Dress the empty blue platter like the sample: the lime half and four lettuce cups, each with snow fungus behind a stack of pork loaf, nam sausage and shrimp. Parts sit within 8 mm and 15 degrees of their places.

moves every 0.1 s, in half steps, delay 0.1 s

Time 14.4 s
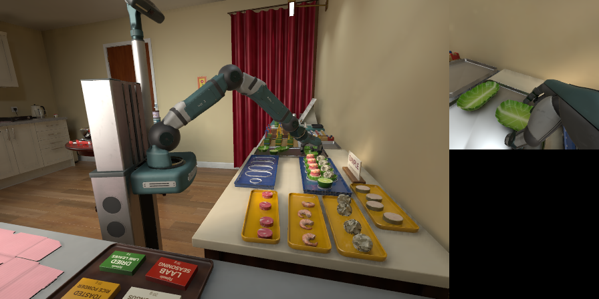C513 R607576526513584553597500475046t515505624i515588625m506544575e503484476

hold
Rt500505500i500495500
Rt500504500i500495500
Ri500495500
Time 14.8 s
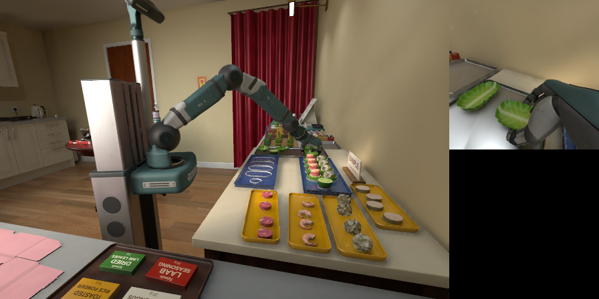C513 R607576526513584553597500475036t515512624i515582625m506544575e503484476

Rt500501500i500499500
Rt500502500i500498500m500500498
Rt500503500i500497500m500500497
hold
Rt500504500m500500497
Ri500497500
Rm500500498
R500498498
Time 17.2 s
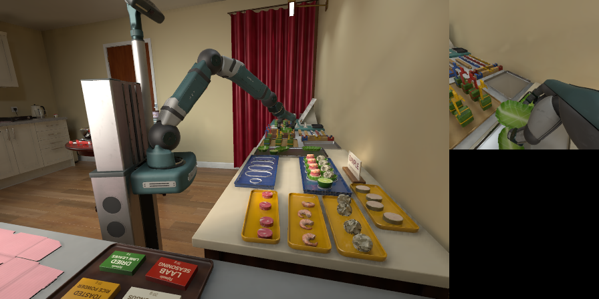C513 R581548554502584554600500495034t515513624i515580626m506544570e484468480

hold
B500500497
B499500490
B498500482
B497500474
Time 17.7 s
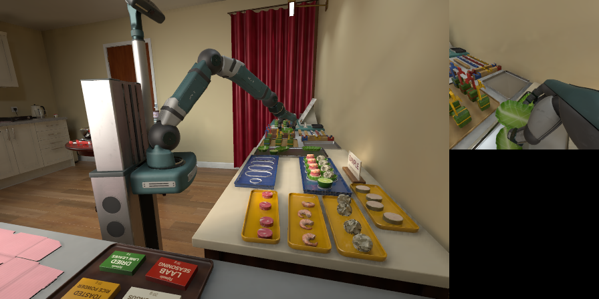C513 R582548552503584554600500494034t515513624i515580626m506544570e484468479

R502498498 B497500467
B496500460
B495500454
R500500498 B494500448
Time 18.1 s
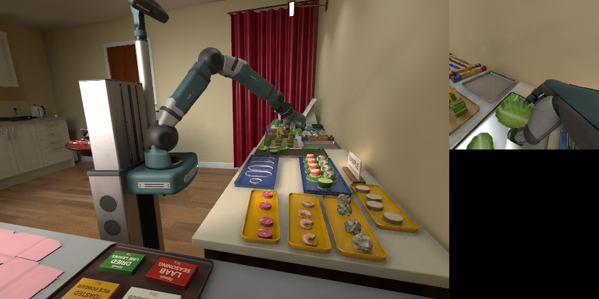C513 R590548535508584554599501484034t515513624i515580626m506544570e485468474

B494500442
B493500436
B493500431
B492501426
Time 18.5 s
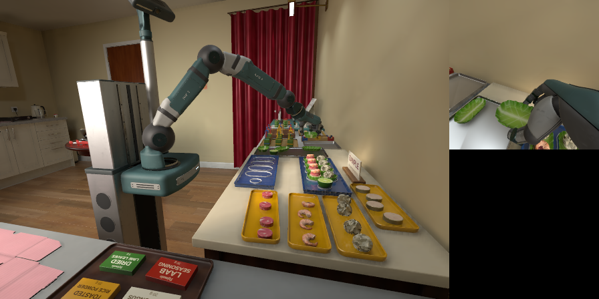C513 R599548507517584552595500467034t515513624i515580626m506544570e485468464

R500500498 B492501422
B491501419
B491501416
B490501413
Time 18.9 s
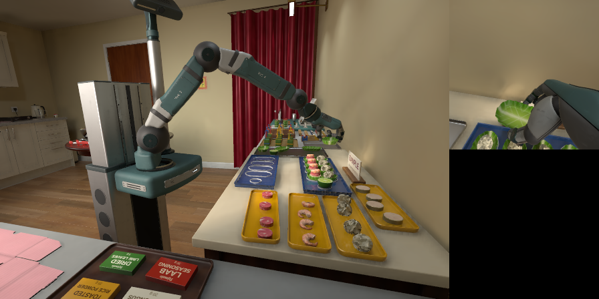C513 R604548467528584546585500447034t515513624i515580626m506544570e484468451

R500498498 B490501412
B491501411
B491501410
B491501410
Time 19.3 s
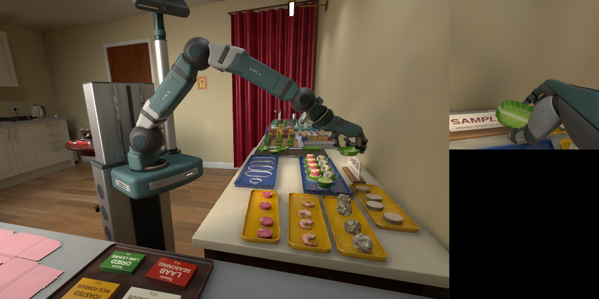C513 R598548422539584538569500427034t515513624i515580626m506544570e478468437

B490501411
B490501413
B491501415
B492501418
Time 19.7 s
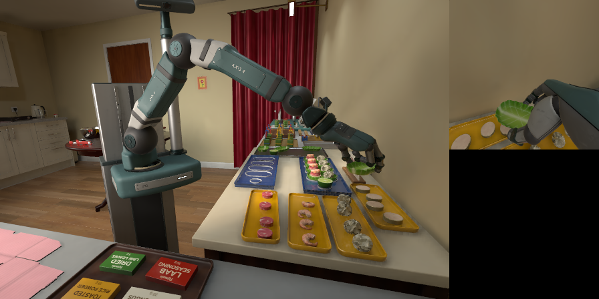C513 R581548380547584527548500413034t515513624i515580626m506544570e469468425

B492501421
B492501425
B492501429
R500500500 B493501434
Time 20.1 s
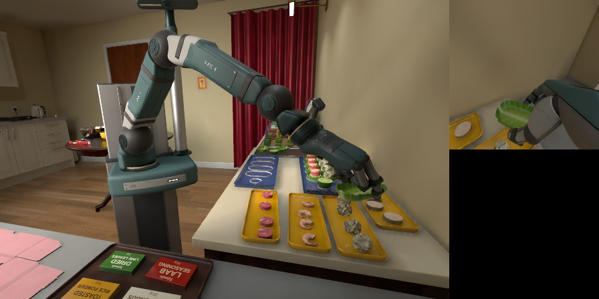C513 R558548348552584515528500404034t515513624i515580626m506544570e458468416

B494501439
B494501445
R500500500 B495501452
B496500458
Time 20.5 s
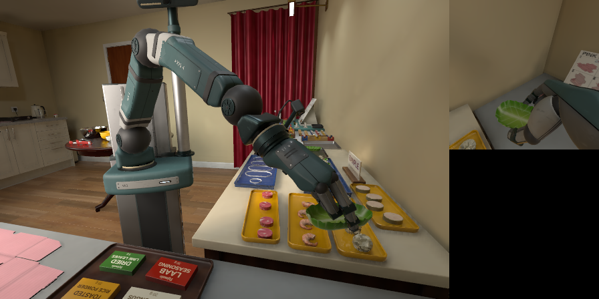C513 R536548327554584506511500401034t515513624i515580626m506544570e449468411

B497500465
B497500471
R500500502 B498500479
B498500486
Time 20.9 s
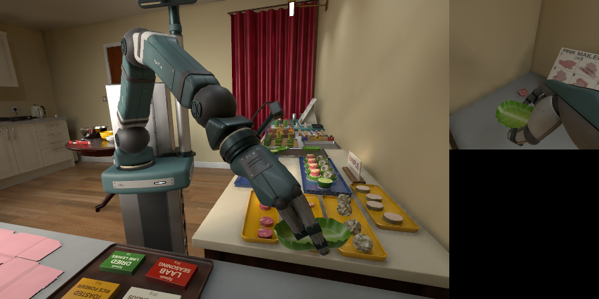C513 R522548317555584501501500400034t515513624i515580626m506544570e442468409

R502500502
B497500497
B492500498
B485500495
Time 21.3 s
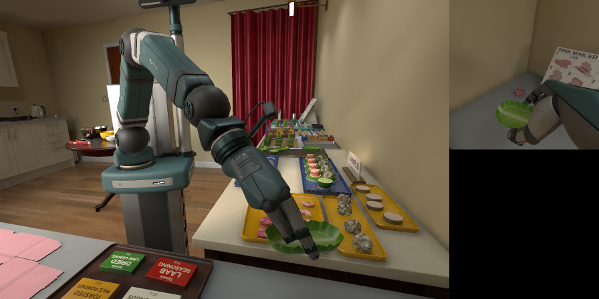C513 R520548316555584500500501400034t515513624i515580626m506544570e441468409

B478500492
B471501490
B465501488
B459501487
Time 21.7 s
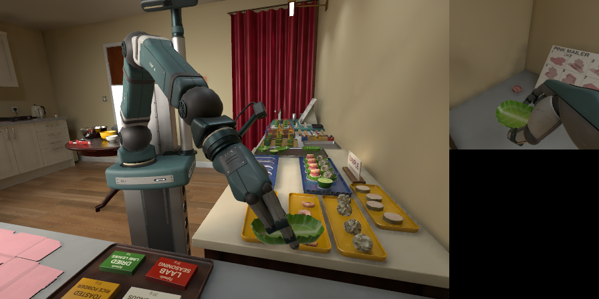C513 R515548322555584499497501400034t515513624i515580626m506544570e440468417

B453501485
B448501482
B443501480
R498500498 B439501477
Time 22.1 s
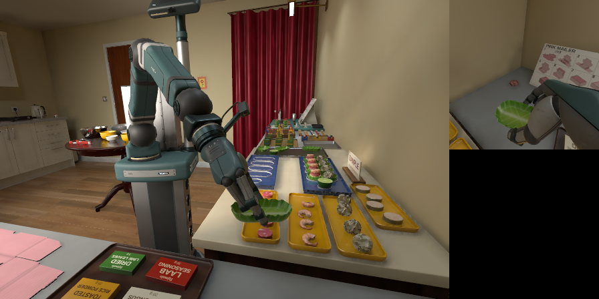C513 R508548337554584496492501400034t515513624i515580626m506544570e437468434

B434502475
B431502473
B428502473
B426502473
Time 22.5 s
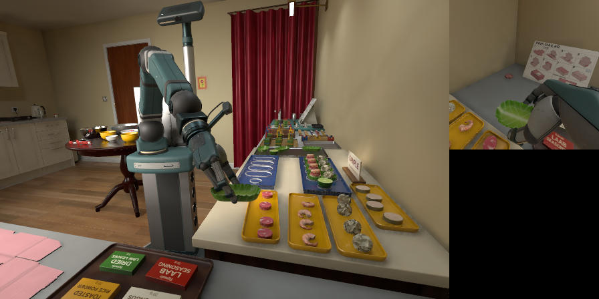C513 R498548357554584492485500401034t515513624i515580626m506544570e435468458

B424502472
B423502471
B422502471
B422502470
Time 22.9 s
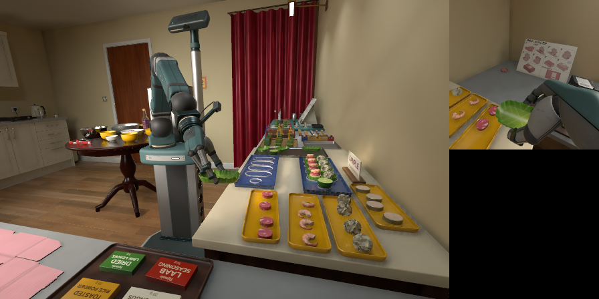C513 R489548382553584488477500403034t515513624i515580626m506544570e435468487

B423502471
B425502471
B426502472
B428502473
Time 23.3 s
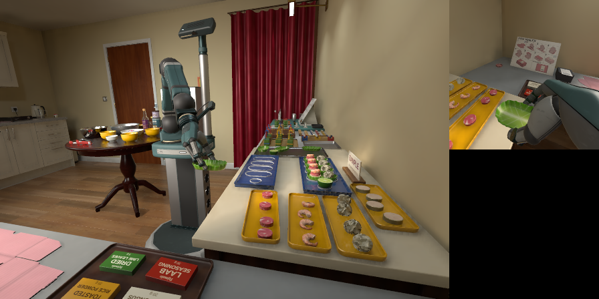C513 R482548407552584483469500405034t515513624i515580626m506544570e437468517

B432502474
B435502476
B439502477
B444501480
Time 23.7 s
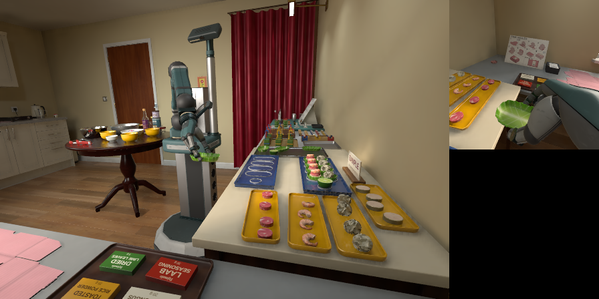C513 R478548429550584479461500408034t515513624i515580626m506544570e440468543

B449501482
B454501484
R500500500 B460501485
R500500500 B466501488
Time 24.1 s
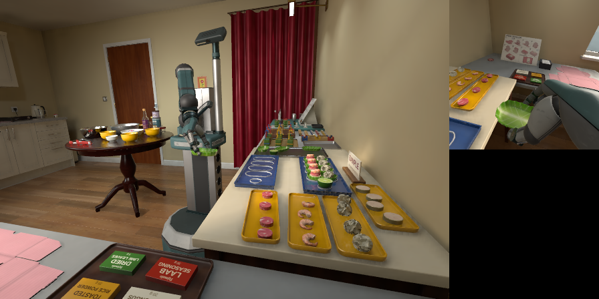C513 R475548448549584476456500410034t515513624i515580626m506544570e446468566

B473501491
B479500494
B486500497
B492500497
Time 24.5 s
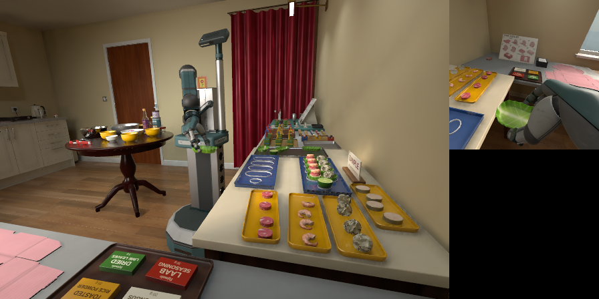C513 R475548455549584475454500411034t515513624i515580626m506544570e448468574

hold
hold
hold
hold
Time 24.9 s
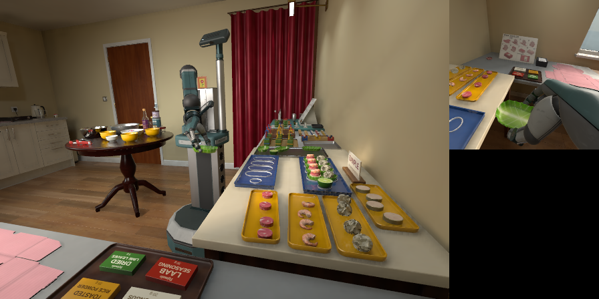C513 R476548456549584475454500411034t515513624i515580626m506544570e448468575

hold
hold
hold
hold
R520508501500498498500
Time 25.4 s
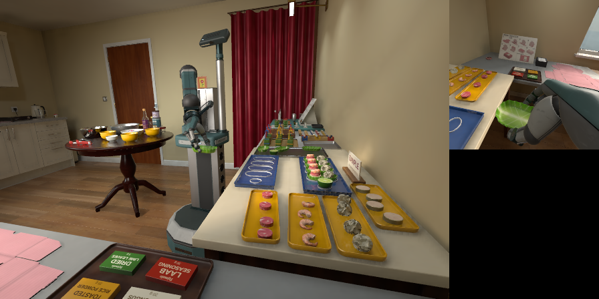C513 R475548456549584475454500411034t515513624i515580626m506544570e448468575

R543516502498496498500
R565526505497492496500
R580532507497490494500
R592538507497490494500
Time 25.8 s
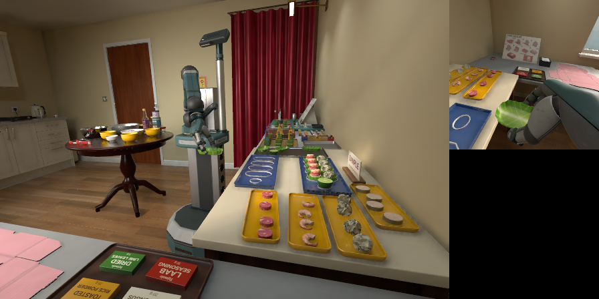C513 R485552457551583476457500410034t515513624i515580626m506544570e452470573

R600540506497490492500
R602540507497490492500
R600538508497488492500
R596536506497490494500
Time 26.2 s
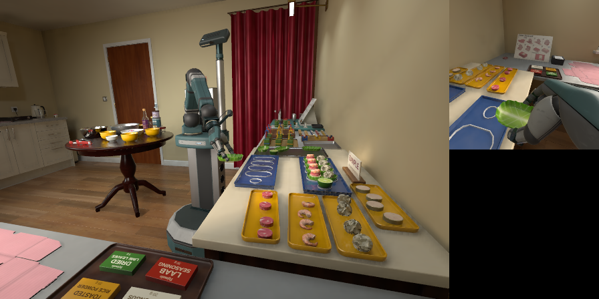C513 R502559458556580478463500407034t515513624i515580626m506544570e458474570

R590536505497490494500
R578536507497492494500
R566534507497494494500
R545534506499496496500
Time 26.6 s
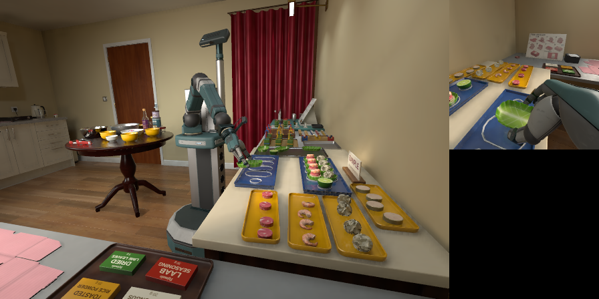C513 R520566459560577481470500405034t515513624i515580626m506544570e466481567

R529534502500496498500
R514532502
R506522501
R500512500
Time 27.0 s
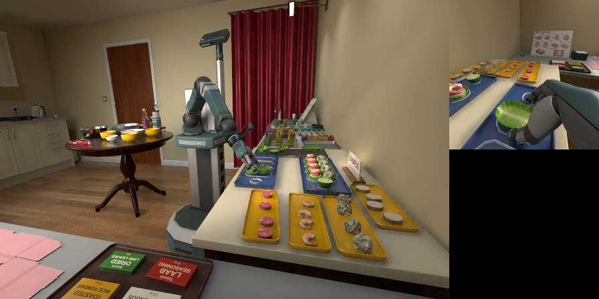C513 R527573460562576482472500404034t515513624i515580626m506544570e469486564

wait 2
Ri501496500
Ri500497500
R500498500t500501500i500499500
Rt500499500i500501500
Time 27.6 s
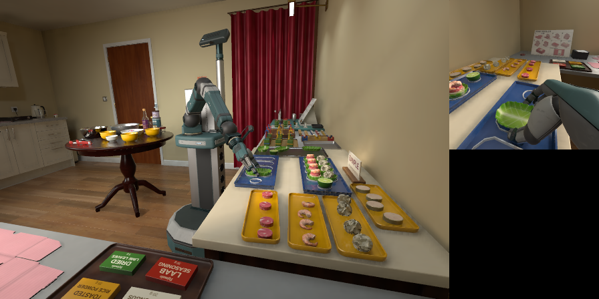C513 R527575460562576482472500404034t515513624i515580626m506544570e470487564

Rt500497500i500504500
R500498500t500496500i500504500
hold
Ri500502500m500500502
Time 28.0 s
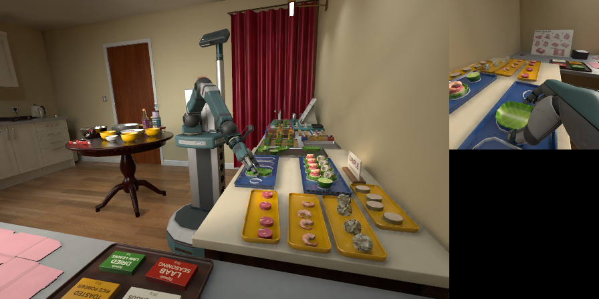C513 R527575460562576482472500404039t515510624i515584626m506544570e470487564

R500496502m500500503
R500484502m500500504
R503468508
R512454527501494504500
R522448551503488510500
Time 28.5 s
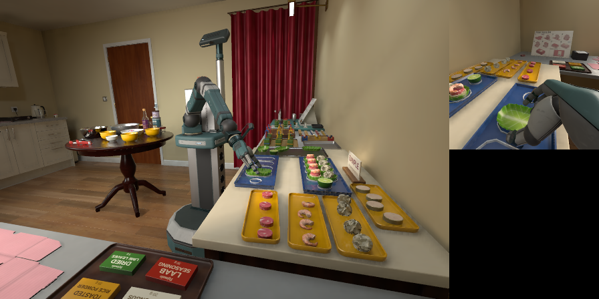C513 R528571461562576482473500404041t515509624i515585626m506544573e469485565

R534456578504480514500
R544470595503476518500
R550482604503472518500
R552484606503470518500
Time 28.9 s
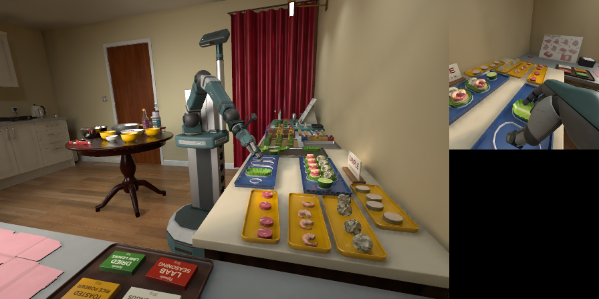C513 R533563475557582491485500401041t515509624i515585626m506544574e469475574

R552488608503468518500
R552492608501468520500
R552498608501466518500
R552500608499464518500
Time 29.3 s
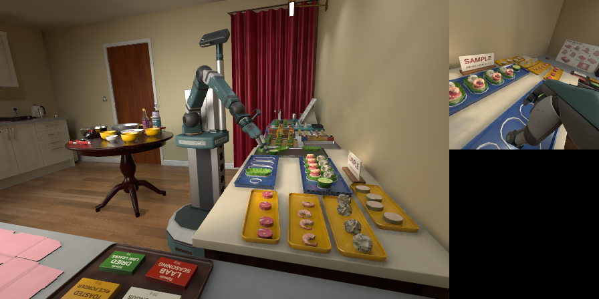C513 R542561497547588502506500400041t515509624i515585626m506544574e470468584

R552504606497464519500
R551508604496464517500
R549512598496464515500
R546516590496466515500
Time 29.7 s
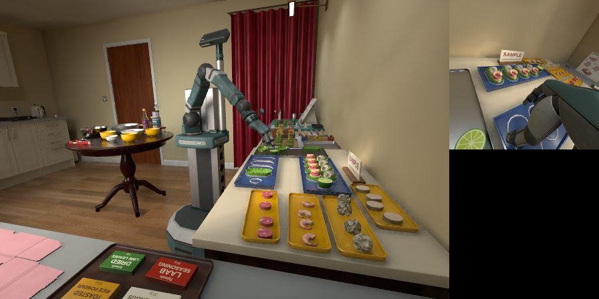C513 R551562518533594510531500405041t515509624i515585626m506544574e472464593

R537522573496472511500
R526526555497480508500
R515518532499490504500
hold
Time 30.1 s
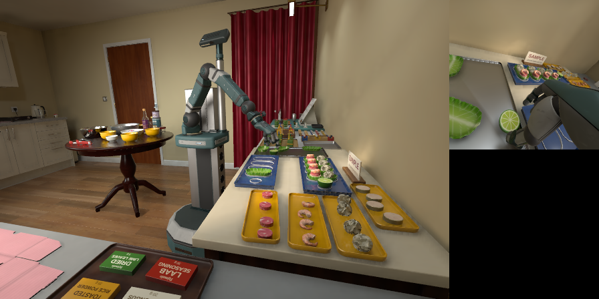C513 R558567534522597513550500413041t515509624i515585626m506544574e476464597

R503500504
R502500502500500500500
hold
hold
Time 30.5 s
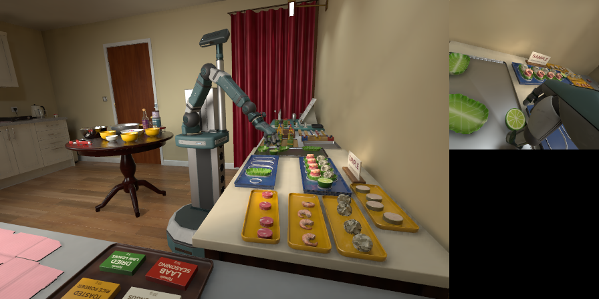C513 R559567535522597513551500414041t515509624i515585626m506544574e476464597

R500516500t500503500i500498500
R502530498t501511500i501491500m500500498
R502536498t501504500i501497500m500499500
R500528500t501513499i501488499m500500498
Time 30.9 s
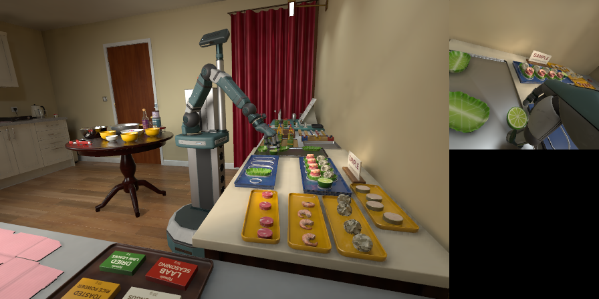C513 R559570535522597513551500414037t515512624i515582626m506544573e477465596

R498516502t500495500i500504500m500500502
hold
R500502500t499491500i499507500m500500502
Rt500496500i500503500
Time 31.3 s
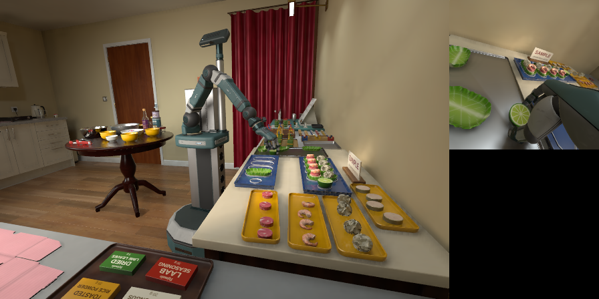C513 R559574535522597513551500414033t516514624i515581626m506544574e479467594

Rt500506500i500496500
Rt500506500i500496500
Rt500506500i500496500
Rt500504500i500495500
